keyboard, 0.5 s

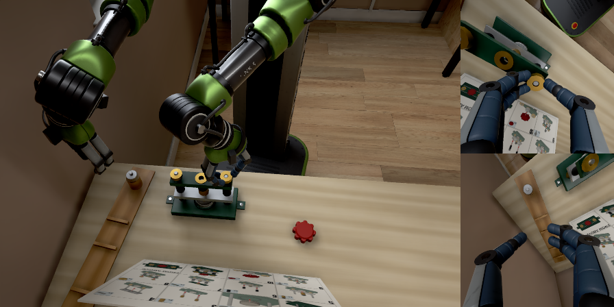R -302 556 400, 0 100 0, 84 0 -54, 33, tips 0 -25 145, 12 24 147, -12 25 147. L -22 645 415, -1 100 0, 93 1 37, 19, tips 0 18 145, 12 -18 147, -12 -17 146. Base. Camera 1542, -2 80 59, 100 2 0

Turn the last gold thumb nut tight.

L> s1 e61 x15
